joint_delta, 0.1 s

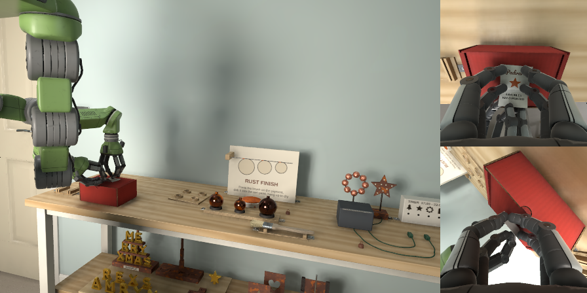R joints -44 -2 26 74 97 96 73, 555 -23 102, 73 -41 -55, -19 66 -73, 0, tips 19 -15 146, 18 -1 141, -18 14 146, -18 -15 147. L joints -23 42 24 25 144 111 -109, 625 -36 106, 1 0 -100, -10 -99 0, 21, tips 18 19 147, 18 -19 146, -18 -19 147, -18 19 147. Torso joints 777. Base. Camera -642 -789 477, 96 21 -16, 22 -97 5

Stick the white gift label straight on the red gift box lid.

R500499497498499496506504t500501500i500507503m500501501r500501500 L500503497499501498501501t500500500i500500501m500500500r500500500 B500500500
